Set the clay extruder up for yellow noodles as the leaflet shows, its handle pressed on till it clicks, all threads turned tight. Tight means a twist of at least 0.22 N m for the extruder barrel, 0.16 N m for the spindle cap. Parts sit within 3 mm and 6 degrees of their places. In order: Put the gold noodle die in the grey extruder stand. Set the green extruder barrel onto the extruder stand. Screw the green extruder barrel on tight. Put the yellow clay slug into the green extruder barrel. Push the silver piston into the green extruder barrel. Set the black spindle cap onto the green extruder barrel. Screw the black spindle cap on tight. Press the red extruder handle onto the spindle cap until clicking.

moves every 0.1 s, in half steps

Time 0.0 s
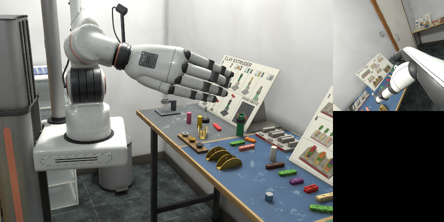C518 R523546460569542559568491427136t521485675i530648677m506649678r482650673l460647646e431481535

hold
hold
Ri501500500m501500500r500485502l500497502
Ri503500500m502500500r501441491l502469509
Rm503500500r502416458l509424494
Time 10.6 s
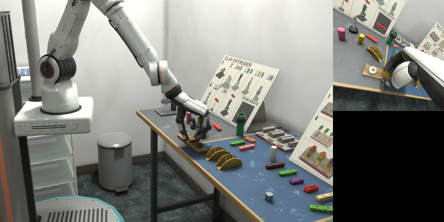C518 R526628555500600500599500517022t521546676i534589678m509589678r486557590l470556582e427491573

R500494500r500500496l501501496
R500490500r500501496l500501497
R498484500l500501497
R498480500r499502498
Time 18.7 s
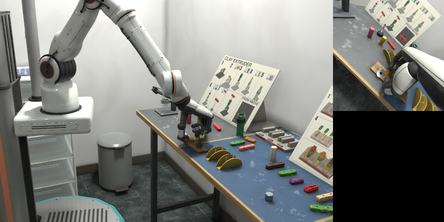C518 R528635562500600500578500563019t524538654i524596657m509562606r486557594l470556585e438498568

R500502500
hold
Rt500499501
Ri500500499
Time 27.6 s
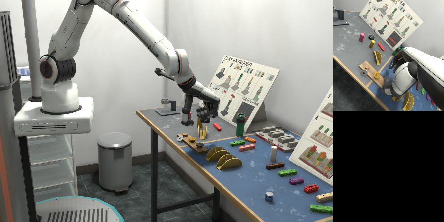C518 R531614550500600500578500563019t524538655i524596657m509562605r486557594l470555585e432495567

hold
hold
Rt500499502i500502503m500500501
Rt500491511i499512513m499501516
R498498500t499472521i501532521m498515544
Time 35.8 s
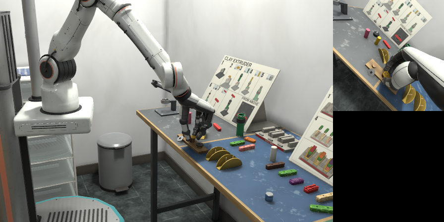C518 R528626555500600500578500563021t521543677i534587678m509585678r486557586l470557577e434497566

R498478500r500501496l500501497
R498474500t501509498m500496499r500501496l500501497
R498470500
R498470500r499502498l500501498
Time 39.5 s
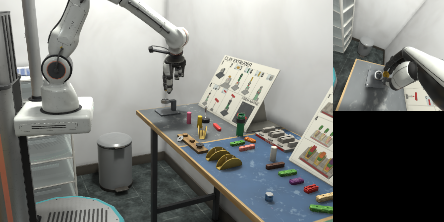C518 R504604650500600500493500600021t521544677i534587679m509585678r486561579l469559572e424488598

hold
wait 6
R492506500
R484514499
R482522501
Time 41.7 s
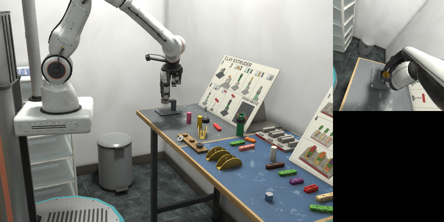C518 R500613651500600500493500600022t521543677i534587679m509585678r486561579l469559572e426489599

Rt500499500i500501500m500501500
Rt500499500i500502500m500502500
Rt500498500i500503500m500503500
Rt500498500i500503500m500503500
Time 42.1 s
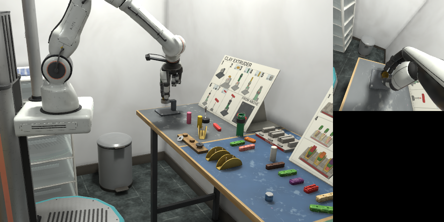C518 R500613651500600500493500600026t521541677i534590679m509588678r486561579l469559572e426489599

Rt500494500i500508500m500508500r500498505l501498505
Rt500497500i500506499l500498504
Ri500503499r500497510l501497508
Rr500499506l501499505
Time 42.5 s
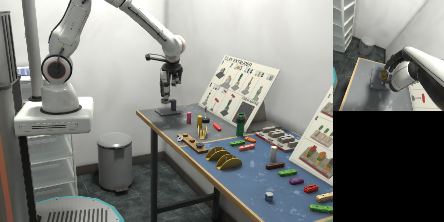C518 R500613651500600500493500600037t521537677i534596678m509595678r486558587l469556578e426489599

R498494498t500499500i500501500m500501500r500500505
R498478498t500494500i500506500m500506500r500500503l500500502
R502462496500500498500r500500503l501499503
R514456487494502494500l500500502
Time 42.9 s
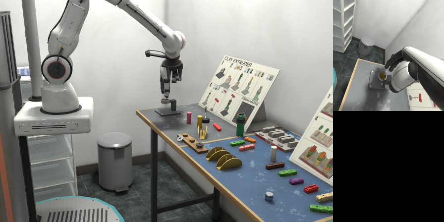C518 R501608650501600499494501600047t521532677i534601678m509601678r486558592l470555582e424488598

R529462473488506490500r500499502l500500503
R545476460485510483500l500500502
R558490448481512477500r500499501
R566492444481514473500
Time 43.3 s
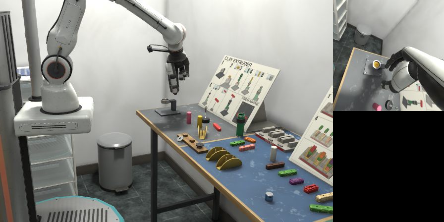C518 R513603640514598487503513599048t521532677i534601678m509601678r486557593l469555585e420486597

R570488444481514471500
R572486443483516473500
R574484441485520475500
R576488437489522480500
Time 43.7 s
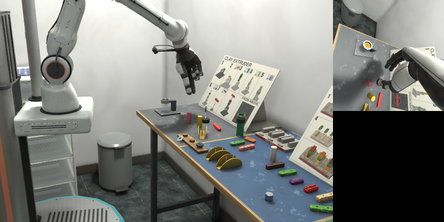C518 R528601629527593474517522596048t521532677i534601678m509601678r486557593l469555585e419486596

R574494435493526484500
R576496433495528486500
R576494433496528488500
R578492435502528494500
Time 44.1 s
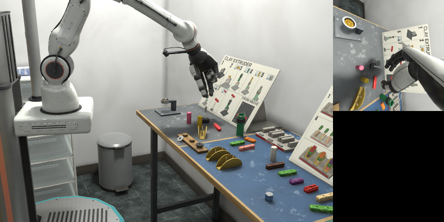C518 R545599614528589465539523589048t521532677i534601678m509601678r486557593l469555585e426488594

R580490435508530498500
R576490439514530501500
R570490440518530503500
R566490438520528505500
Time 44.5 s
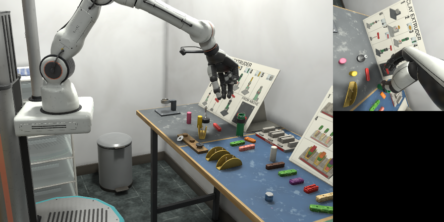C518 R564597599517594470560514579048t521532677i534601678m509601678r486557593l469555585e438495591

R562492440520526505500
R556492440522526507500
R550490440522526507500
R546492440522524505500
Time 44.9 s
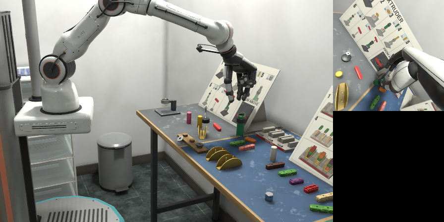C518 R575596587506599484574506567048t521532677i534601678m509601678r486557593l469555585e450505584

R540494441522522505500
R532500445520520505500
R526504453518516503500
R515518469512512500500
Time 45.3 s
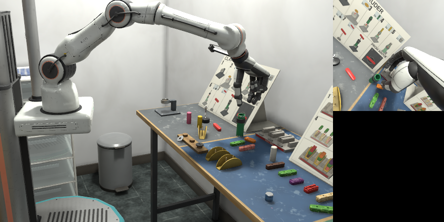C518 R582597576500600499582500557048t521532677i534601678m509601678r486557593l469555585e457514576

R507530484504506500500
R502530496
R498522498
R496510500
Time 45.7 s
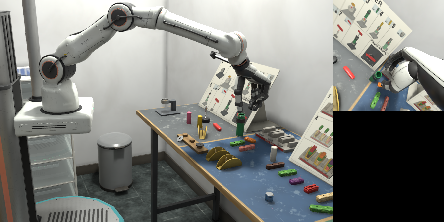C518 R583603575500600500583500556048t521532677i534601678m509601678r486557593l469555585e459517574

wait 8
R498498502
hold
R498498502
hold
hold
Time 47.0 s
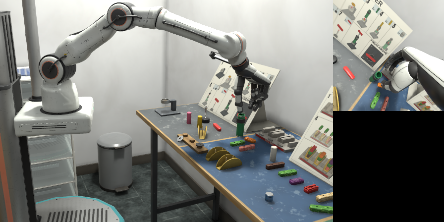C518 R583603575500600500583500556048t521532677i534601678m509601678r486557593l469555585e459517575

R488506510
R479514519
R479528519
R486540513
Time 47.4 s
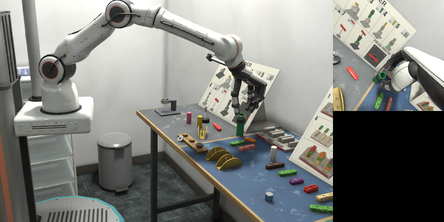C518 R580607578500600500583500556048t521532677i534601678m509601678r486557593l469555585e457514576

R492544508
R496538504
R498528500
R498516500
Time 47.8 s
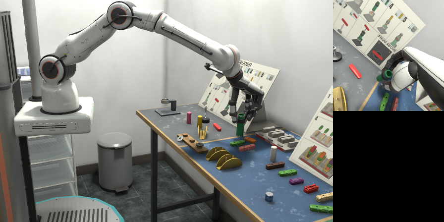C518 R579616579500600500583500556048t521532677i534601678m509601678r486557593l469555585e459516576

R498506498
hold
hold
hold
R496498500t500506500i500495500m500495500
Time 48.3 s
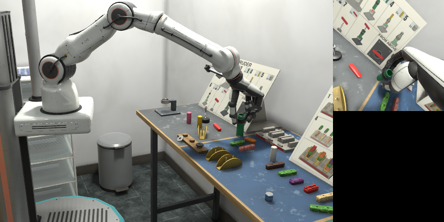C518 R579617579500600500583500556048t521532677i534601678m509601678r486557593l469555585e459517576

R496498498
Rt500506500i500495500m500495500
Rt500505500i500495500m500495500
Rt500505500i500495500m500495500
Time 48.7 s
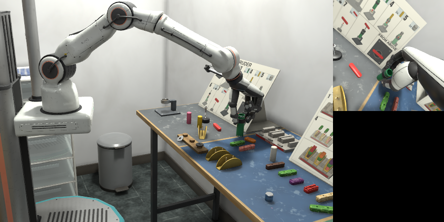C518 R579617579500600500583500556033t521539677i534594678m509594678r486557593l469555585e459516576

Rt500505500i500495500m500495500
Rt500505500i499498500m500494500
Rt500502499m500499499
Rt501511497i499494499m499496498r500500498l501500498
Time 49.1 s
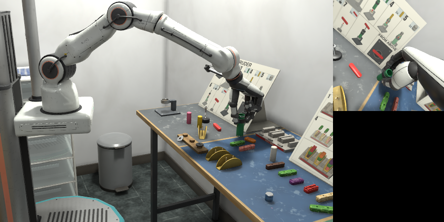C518 R579617579500600500583500556030t521541677i534593678m509591679r486557593l469555585e459516576

Rt502520494i499490497m499492496r500500496l501501496
Rt502518495r500500496
Rt502518495i498489497m500492497r500500496l501501496
Rt502518495r500500496l501501497
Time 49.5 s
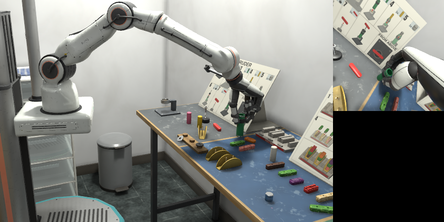C518 R579617579500600500583500556027t521543676i534592678m509590677r486557588l470556580e459516576

Rt502519495m500492497r500500496l501501497
R498492500r500501496l500501497
R498484500
R498476500r499501496l500501497
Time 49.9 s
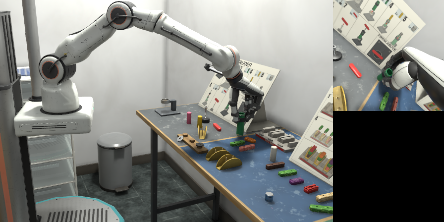C518 R579615579500600500583500556026t521543677i534592678m509590677r486558584l470558576e459516576

R498470500
R498462500t501520494i498488496r499501497l500501497
R498458500t502522493i498487496m500490497r500502498l500501498
R498472500t502524492i498486496m500489496r500502498
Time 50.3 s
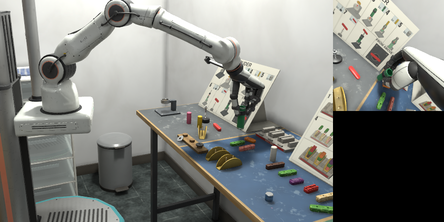C518 R579607579500600500583500556026t521543676i534592678m509590678r486559581l469559573e457514576

hold
Rr499502499
hold
R498494502
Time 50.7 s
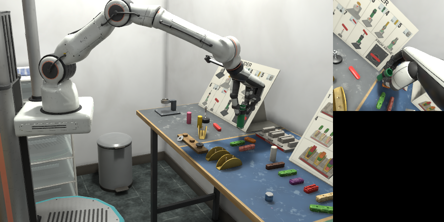C518 R579607579500600500583500556026t521544676i534592678m509590678r485561580l469559573e457513576

R498476502
R496458504500498500500
R483454519500488500500
R469462537500476502500
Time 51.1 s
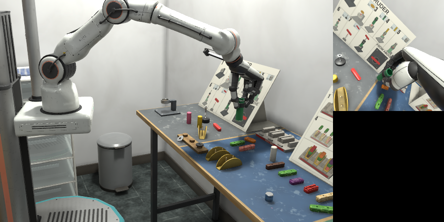C518 R576600582500600500579500561026t521544676i534592678m509590678r485561580l469559573e455511577

R458466549500470502500
R452470552500466502500
R450472556500464502500
R450474556500464504500
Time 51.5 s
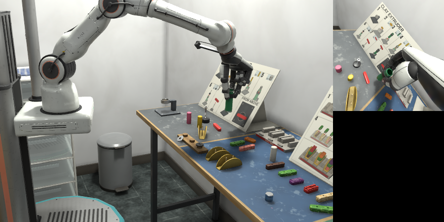C518 R566593593500600498561501579026t521544676i534592678m509590678r485561580l469559573e451506580

R450474554502464502500
R450478554504464502500
R450482554504464502500
R450488554504464502500
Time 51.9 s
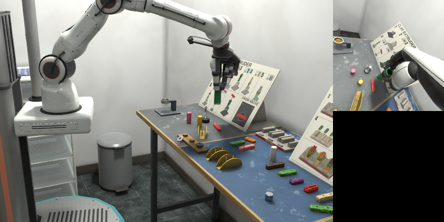C518 R556589605501600499537500593026t521544676i534592678m509590678r485561580l469559573e448503583

R452494554502464502500
R450498556502464504500
R446500556502466504500
R444500552500464502500
